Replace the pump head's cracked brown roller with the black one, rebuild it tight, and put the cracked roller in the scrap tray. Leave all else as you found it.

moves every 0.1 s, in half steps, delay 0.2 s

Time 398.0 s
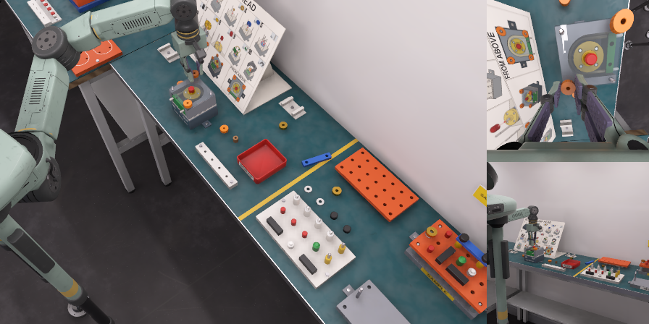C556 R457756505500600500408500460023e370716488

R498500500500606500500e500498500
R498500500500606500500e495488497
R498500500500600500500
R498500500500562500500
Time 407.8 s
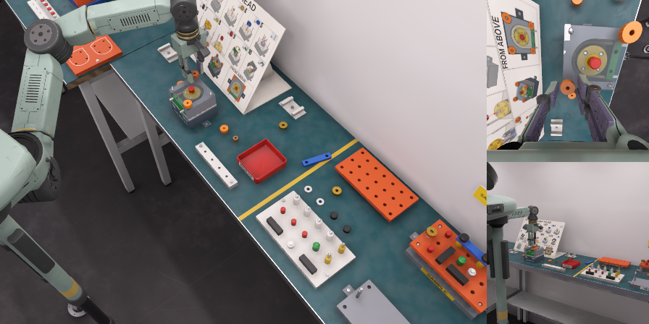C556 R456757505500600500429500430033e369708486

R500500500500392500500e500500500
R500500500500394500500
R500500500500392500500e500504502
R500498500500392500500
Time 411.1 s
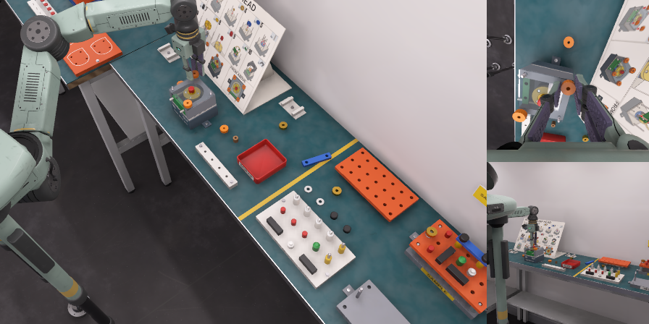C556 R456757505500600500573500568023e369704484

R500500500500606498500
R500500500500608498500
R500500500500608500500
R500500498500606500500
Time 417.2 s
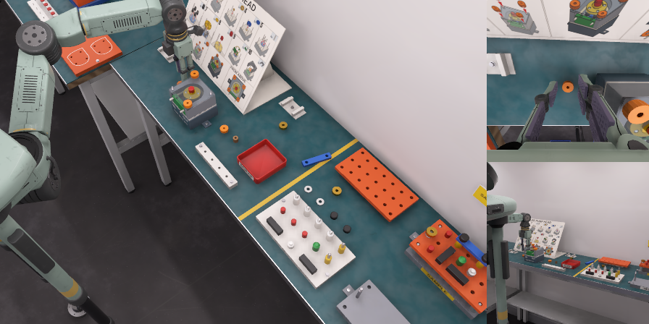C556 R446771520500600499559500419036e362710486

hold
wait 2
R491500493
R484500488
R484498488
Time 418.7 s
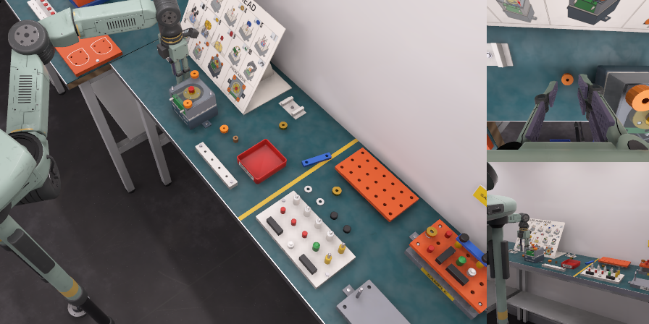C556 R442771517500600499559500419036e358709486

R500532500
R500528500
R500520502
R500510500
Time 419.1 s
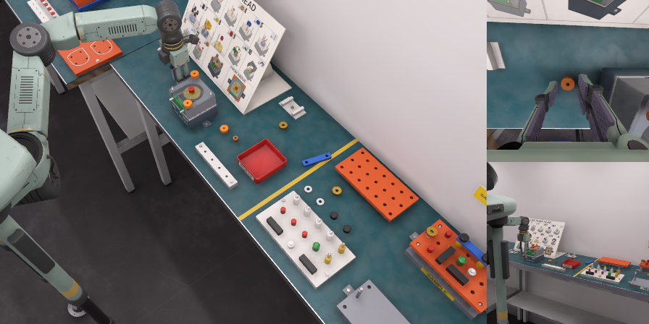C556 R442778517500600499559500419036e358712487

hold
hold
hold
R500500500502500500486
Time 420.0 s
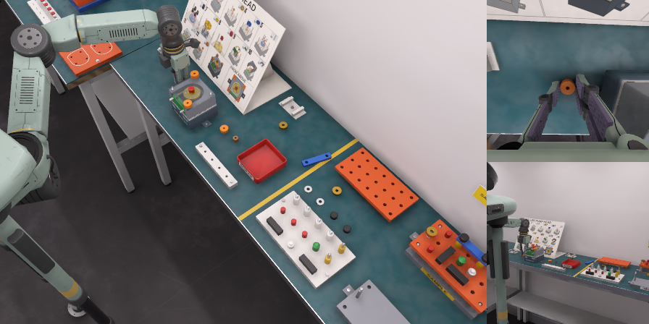C556 R442781517500600500559500419025e357713487

R500490500
R500474500
R500454500500484500500
R500434500500454500500e501484496
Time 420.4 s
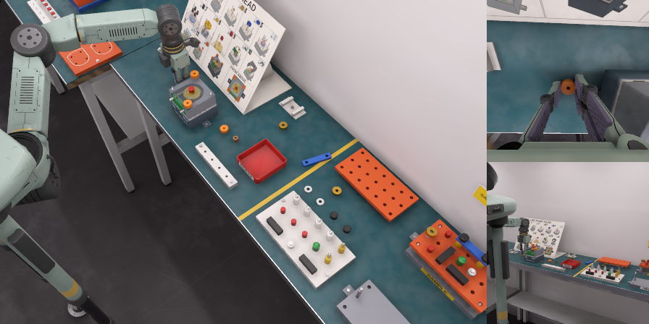C556 R442779517500600500559500419024e357712487

R500420500500430500500e502490498
R498416502498412500500e505484495
R499422496498406500500e508468487
R499428484500404500500e504472489
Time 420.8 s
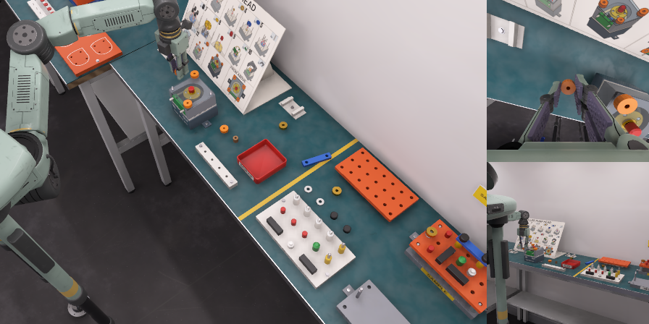C556 R442764517500600500586500448024e357709486

R497440470500402502500e496476488
R497460456500404500500e489486494
R496478440500406500500e483490495
R494488426498404500500e479498497
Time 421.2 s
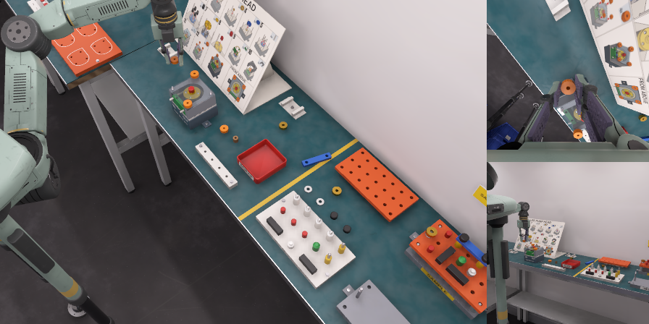C556 R442749513500600500598500519024e358703483

R494500424498404500500e479494493
R495516434498408500500e484504499
R497524456498430502500e490512504
R499526480498462500500e495512505
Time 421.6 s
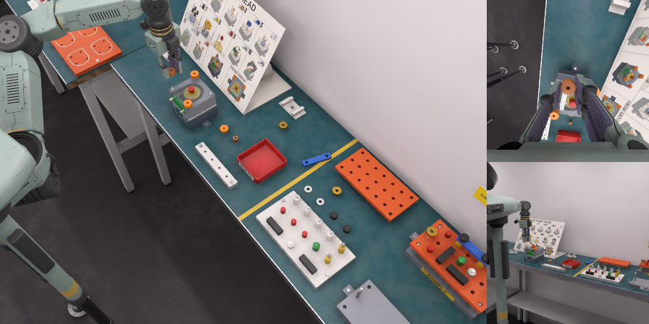C556 R441748497500600501561499579024e353701482

R499520496498484500500e497510505
R500510500
hold
R500502500500500500500
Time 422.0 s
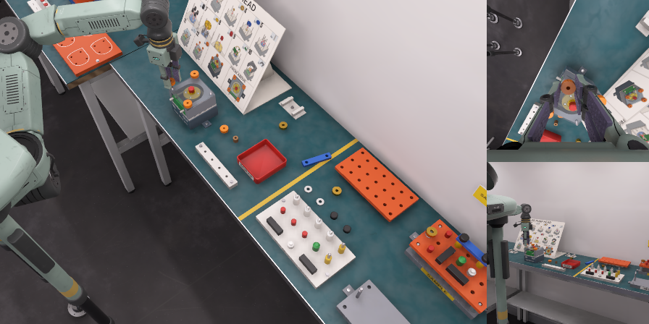C556 R440752493500600500538500592024e351703483

hold
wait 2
R502506498500500500494
R502510498
R502512500
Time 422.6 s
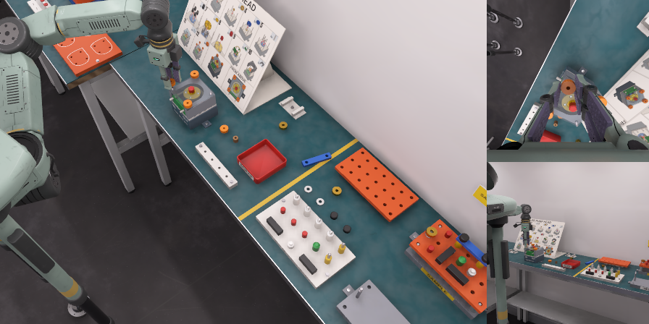C556 R440753493500600500538500593024e351703483

R500510500
R500510500
R500510500500508500500
R500506500500546500500
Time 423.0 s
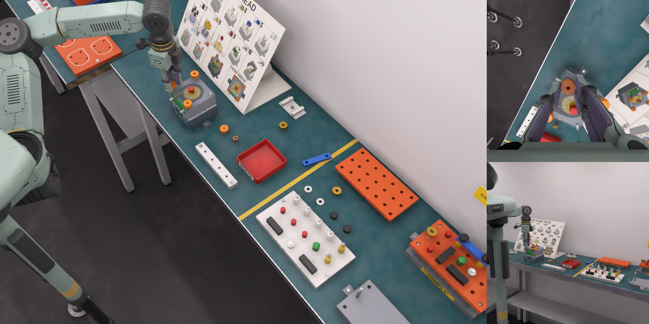C556 R440755493500600500538500593024e351704483

R500506500500586500500
R500506500500604500500
R500506500500608500500
R500506500500610500500
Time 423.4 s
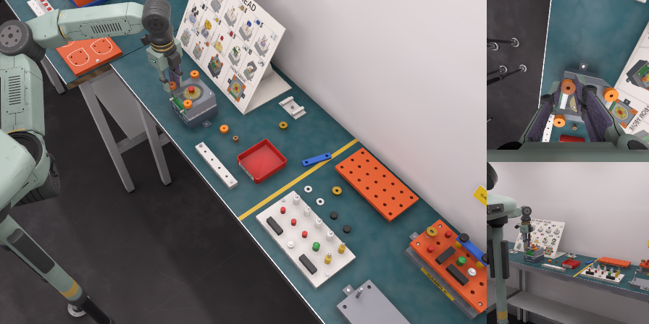C556 R440756493500600500573500568024e352707485

R500506500500610500500
R502506500500608500500e501514504
R502506500498608500500
R502506500498608500500e501512504
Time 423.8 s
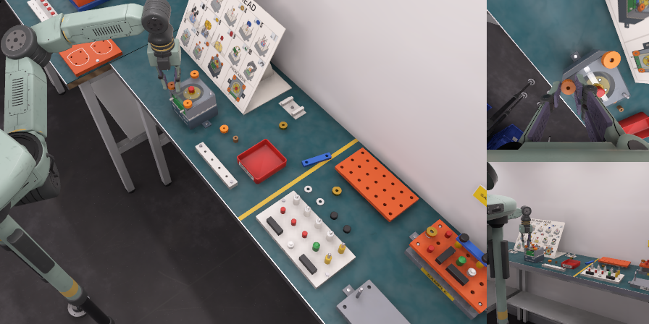C556 R440756493500600500600500492024e352713487

R502506500500608498500e496496499
R502506498500610498500
R502506498500608500500e500500500
R502506498498608500500e500494498
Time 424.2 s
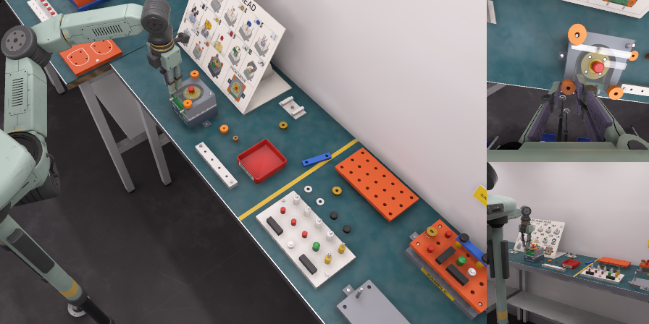C556 R440756493500600501562500422024e352714487

R502506498498608500500
R502506498500608500500e500506502
R502506498500610500500e500500500
R501506496500610500500
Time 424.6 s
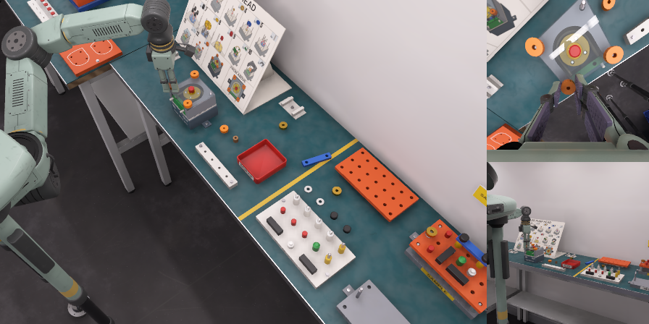C556 R440756493500600500486500401024e352714487

R501506496500610502500e500500500
R501506496498608502500e500494498
R499506496498608500500e500506502
R499506496498610500500e498500500
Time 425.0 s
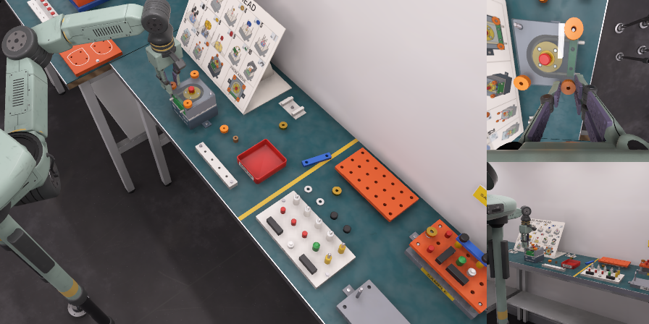C556 R441756493500600501418501443024e352714487

R499506496498610500500
R499506496498608500500e500502500
R500506498498608502500e500494498
R500506498500610500500
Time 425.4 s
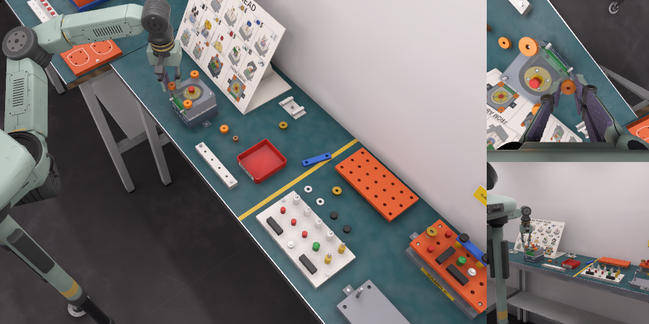C556 R441756493501600500402500521024e352715487

R500506498500604500500
R500506498500562500500
R500506498500524500500
hold
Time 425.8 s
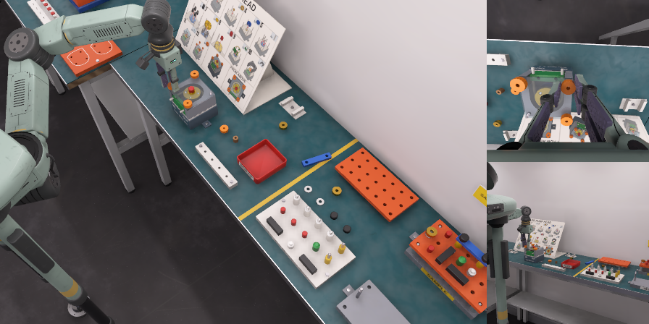C556 R441756493500600500443500582024e353716488

hold
R500506498498500502510
R500506498498500502508
hold
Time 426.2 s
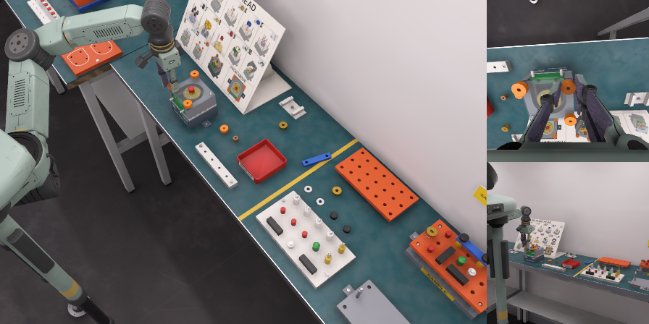C556 R441756493501600500447500585024e353717488

hold
R498498500500492500500
R500500502500454500500
R500500502500414500500
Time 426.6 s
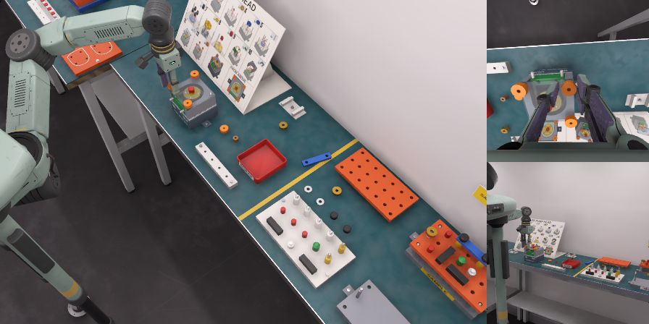C556 R441757493500600500446500584032e353717488

R500498500500396500500
R500498500500394500500
R498500500500394500500e492466487
R500500500500394500500
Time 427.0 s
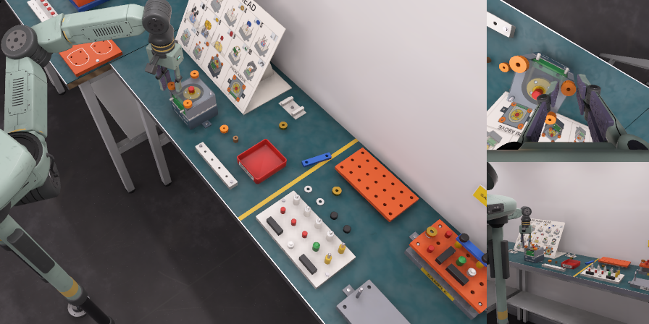C556 R441757493500600500406500535032e352713487

R500498500500394500500
R500498500500392500500e497490496
R500500500500394500500
R500502500500392500500e498498498
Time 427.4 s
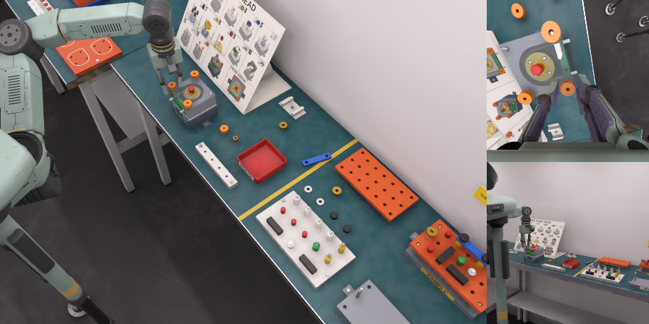C556 R440756493500600500410499456032e351706484

R500500500502394500500e498504500
R500500500500392500500e498498498
R500498500500394500500e500504502
R500498500500392500500
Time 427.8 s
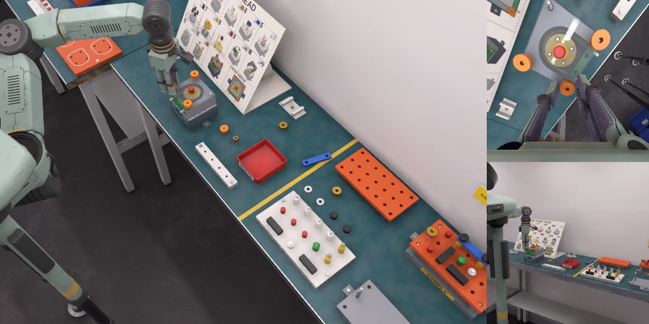C556 R440757493500600500471500404032e351706484

R500500500500394500500e500502500
R500500500500392500500e500502500
R500500500500394500500e501508504
R500500502500394500500e500502502
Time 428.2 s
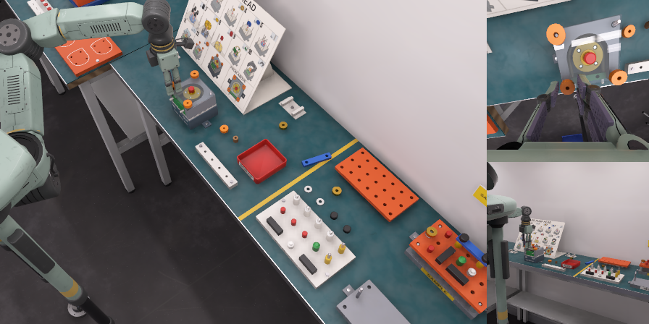C556 R440756493500600500551500414032e351705484

R500500500500392500500e500500500
R500500500500394500500e500496498
R500500500500394500500e500494498
R500500500500394500500e502502502
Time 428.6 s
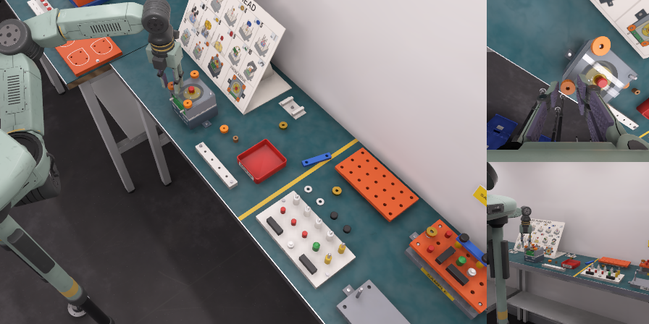C556 R440756493500600500598500478032e351706484

R500500500500394500500e502496498
R500500500500394500500e502504502
R500498500500392500500
R500500500500400500500e501482492
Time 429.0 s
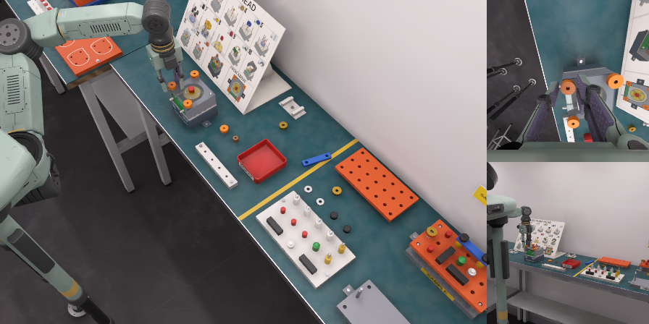C556 R440756493500600500583500556032e351705483

R500500500500440500500
R500500500498480500500
hold
R500500500500500500500
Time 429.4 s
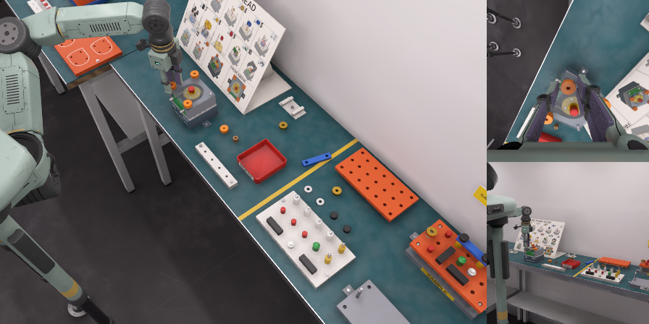C556 R441756493500600500538500592032e351703483

hold
R500500500500500500482
hold
hold
hold
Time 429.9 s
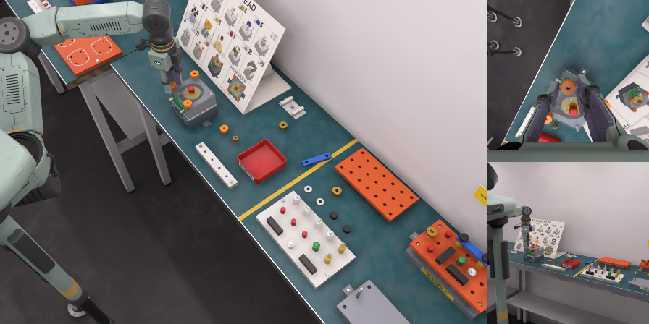C556 R440756493500600500538500593028e351703483

hold
hold
R500500500500508500500
R500500500500546500500
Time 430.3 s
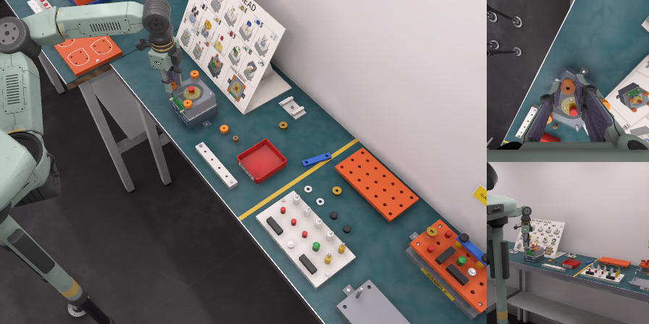C556 R441756493500600500538500593024e351703483

R500500500500586500500
R500500500500604500500
R500500500500606500500
R500500500500606498500
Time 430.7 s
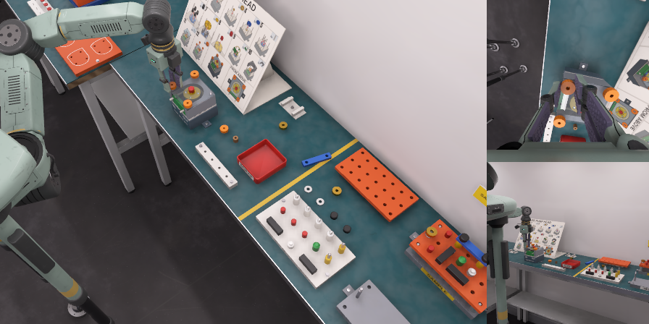C556 R440756493500600500574500567023e351706484

R500500500500608498500e504538514
R500500500500606500500
R500500500500606500500e500504502
R500500500500606498500
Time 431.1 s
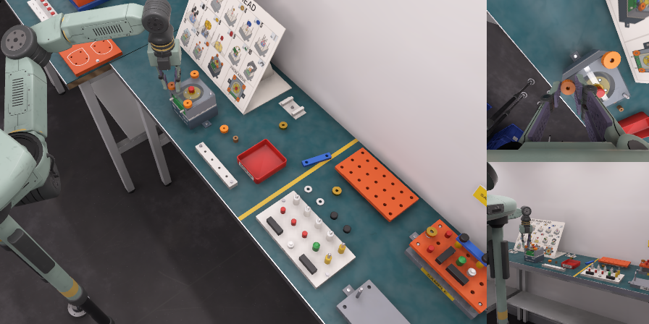C556 R440756493500600500600500492023e352713487

R500500500500606498500e500506502
R500500500500608500500e497492496
R500500498500606500500
R500500498500608500500e498500500
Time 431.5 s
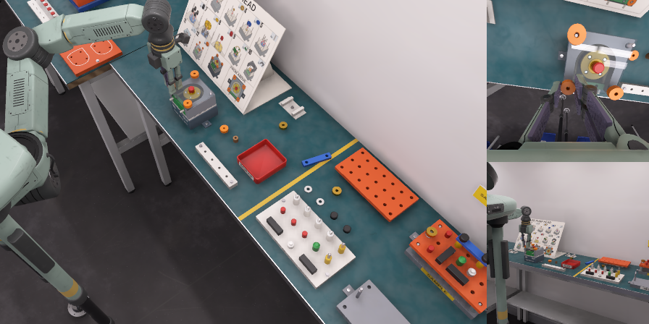C556 R440756493500600500562500422023e353715487

R500500498500610500500e498494498
R500500498500610500500
R500500498498606500500e498496498
R500500498498606500500
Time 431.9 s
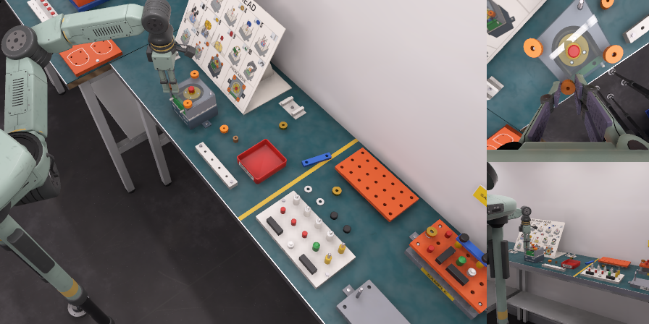C556 R440756493500600500485500401023e352714487

R500500498500608500500e502506502
R500500498500606500500e500494498
R500500498500608500500
R500500498500608500500e500500500
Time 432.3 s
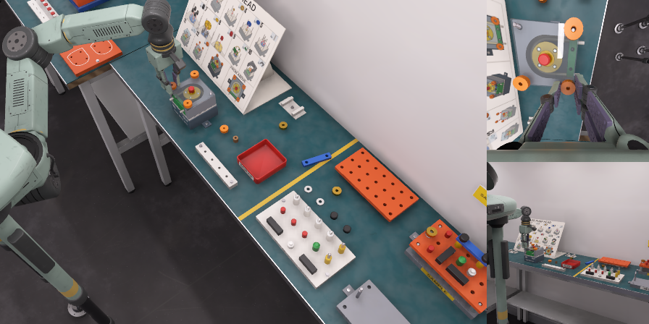C556 R440756493500600500417500444023e352715487

R500500498498608500500e500494498
R500500498500606500500
R500500498500606500500e502498500
R500500498500608500500e500494498
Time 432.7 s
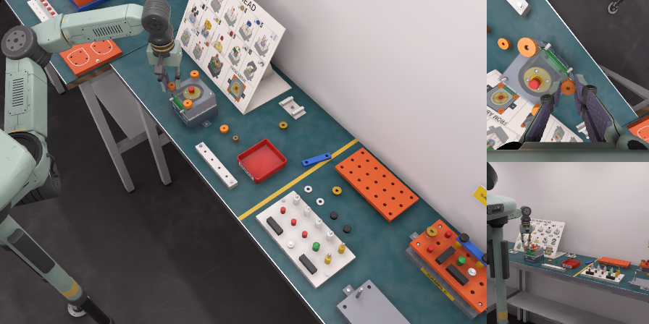C556 R441756493500600500402500522023e352714487

R500500498500602500500
R500500498500560500500
R500500498500522502500
hold
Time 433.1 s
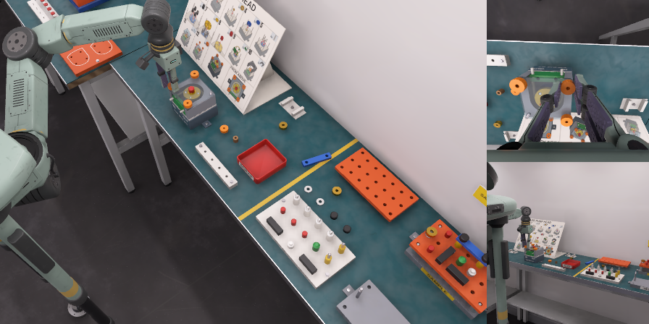C556 R441756493501600500443500582023e352715487

hold
R500500500500498500510
R500500500498498500509
hold
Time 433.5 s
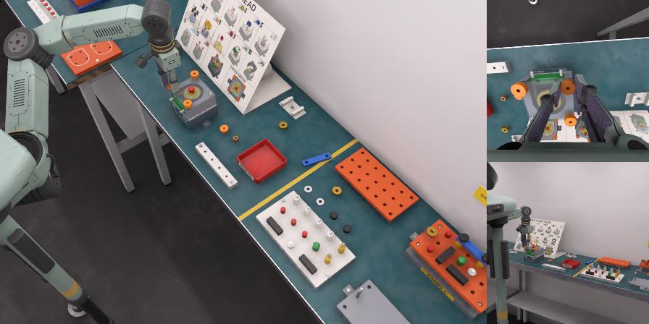C556 R441756493500600500447500585023e353716488

R500500500500500500500
R500500500500492500500
R500500500500454500500
R500500500500414500500
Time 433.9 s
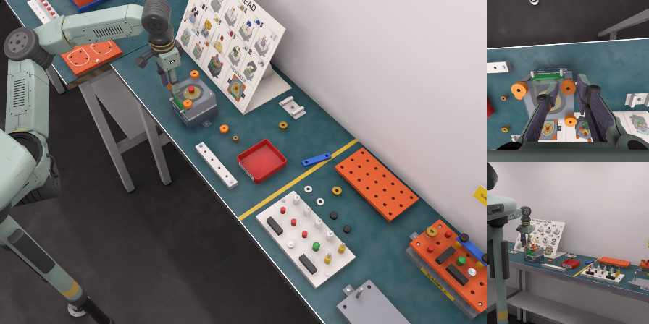C556 R441756493500600500446500584033e353716488

R500500500500398500500
R498498500500394500500
R498500500500394500500
R500500500500392500500e497460484
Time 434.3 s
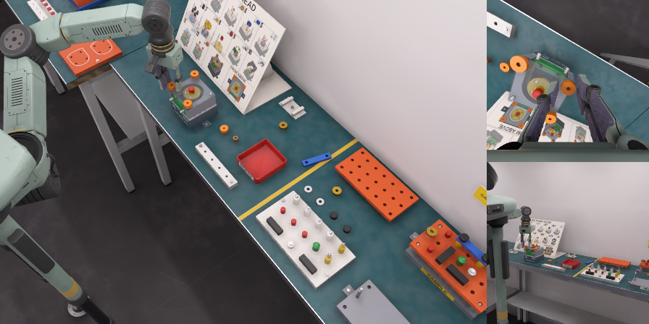C556 R441756493500600500407500536032e352712486

R500500500500394500500e501478492
R500498500500392500500e500496498
R500500500500394500500e500496498
R500500500500394500500e500502502
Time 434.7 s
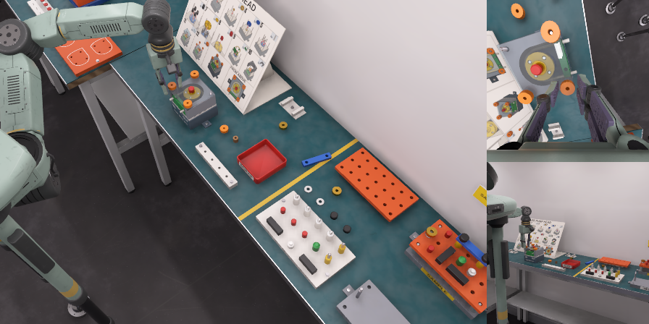C556 R440756493500600500411500455032e351705484

R500500500500394500500
R500500500500394500500e500502500
R500500500500394500500e500502500
R502500500500392500500e501510504
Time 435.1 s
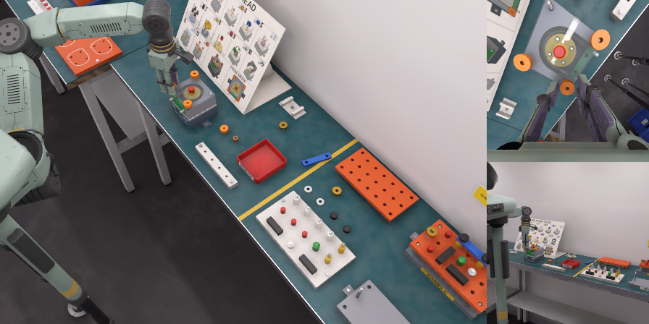C556 R440756493500600500471500404032e351705483

R500500500500392500500
R500500500500392500500e498502500
R500498500500394500500e500504502
R500500500500392500500e500496498
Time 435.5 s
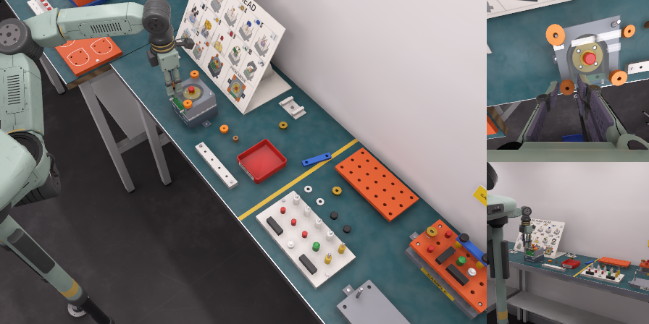C556 R440756493500600500550500414032e351705484

R500500500500390500500e500500500
R500500500500390500500
R500500500500392500500e500502502
R500500500500392500500e500504502
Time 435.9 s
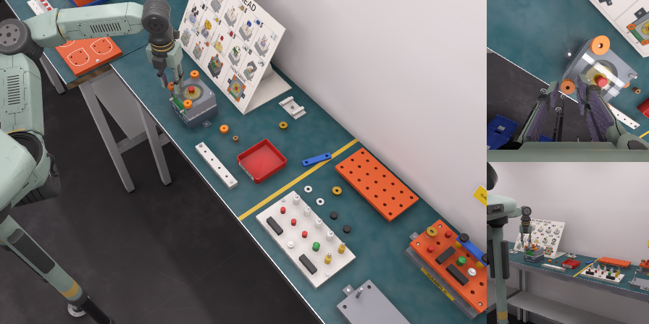C556 R441756493500600500597500478032e351705484

R500502500500392500500e501510504
R500500500500392500500e500500500
R500500500500392500500
R500500500500400500500e501482492
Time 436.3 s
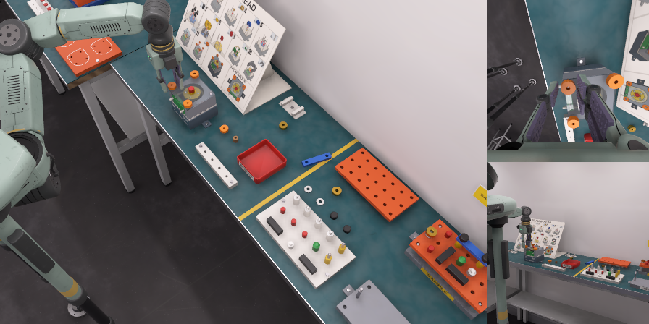C556 R440756493500600500583500556032e351706484

R500500500500438500500
R500500500498478500500
hold
hold
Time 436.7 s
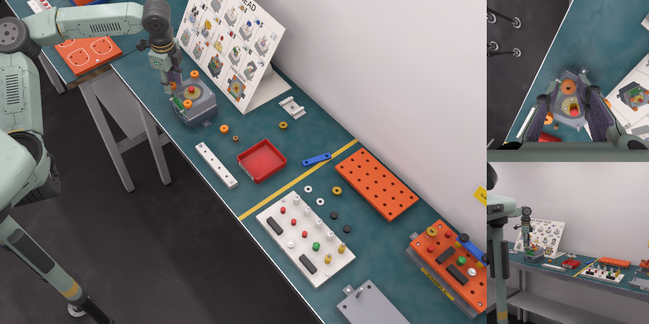C556 R441756493500600500538500592032e351703483

R500500500500502500482
hold
hold
hold
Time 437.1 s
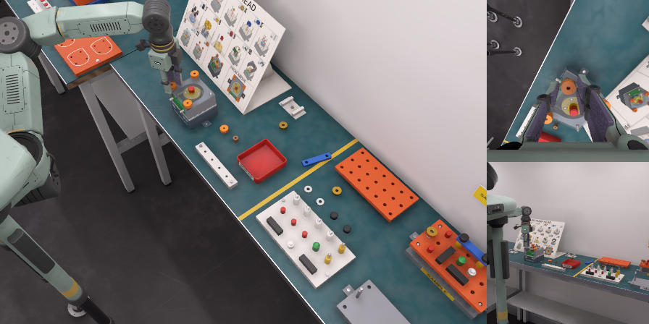C556 R440756493500600499538500592029e351703483

hold
hold
hold
hold
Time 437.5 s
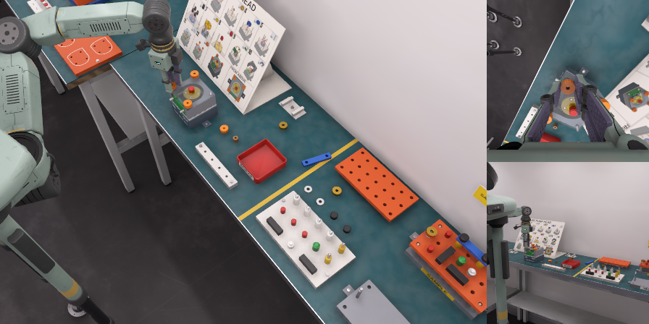C556 R441756493500600500538500592023e351703483

R500500500500508500500
R500500500500546500500
R500500500500586500500e502532514
R500500500500602500500
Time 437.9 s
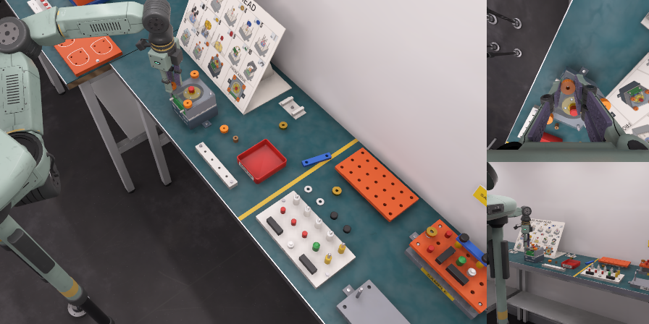C556 R441756493500600500545500589023e351703483

R500500500500606500500
R500500500500608500500
R500500500500606500500
R500500500500608500500
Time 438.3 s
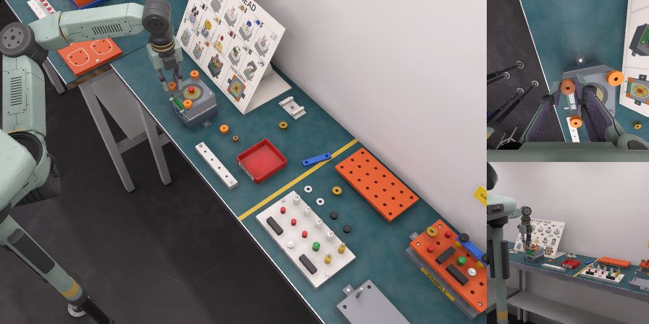C556 R440756493500600500595500533023e352710486

R500500500500608498500e498506502
R500500500500606498500
R500500500500606498500e498502500
R500500500500608500500e498496498
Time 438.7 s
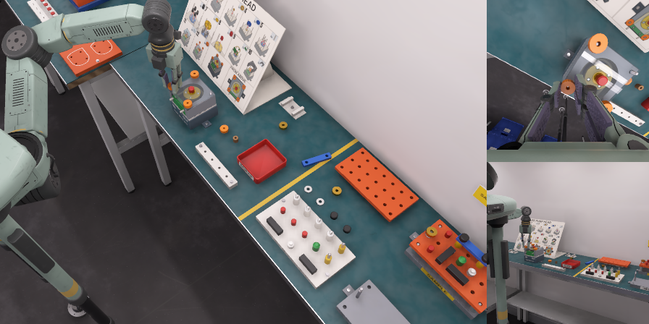C556 R440756493500600500589500453023e352714487

R500500500500606500500
R502500500500608498500e498496498
R502500500500606500500
R502500498500608500500e500506502
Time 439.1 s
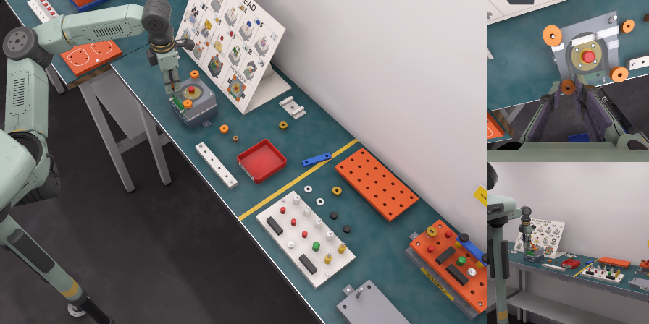C556 R440756493500600500526500403023e353715487

R500500498500608500500e498496498
R500500498498608500500
R502500498498608500500e500500500
R502500498500606500500e497490496
